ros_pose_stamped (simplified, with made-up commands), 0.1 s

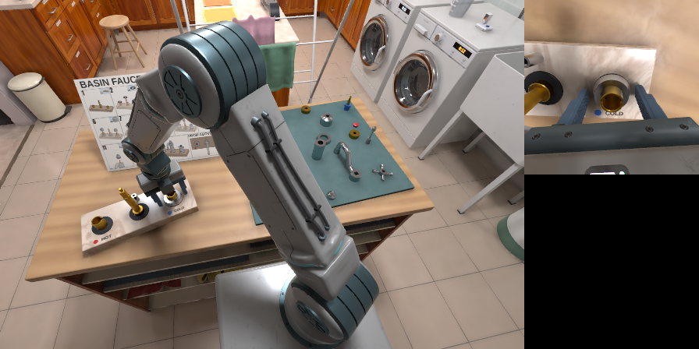R 425 331 51, 0 1 -100, 38 -93 -1, 67. Base. Camera -4 136 683, 58 -11 -80, -19 -98 0
pose: {position: {x: 0.4253, y: 0.3313, z: 0.0513}, orientation: {x: -0.981, y: -0.192, z: -0.002, w: 0.004}}
gripper: {position: 0.0674}
base: {forward: 0.0000, left: 0.0000, turn_left: 0.000}

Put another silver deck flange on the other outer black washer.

pose: {position: {x: 0.4252, y: 0.3305, z: 0.0631}, orientation: {x: -0.981, y: -0.192, z: -0.002, w: 0.004}}
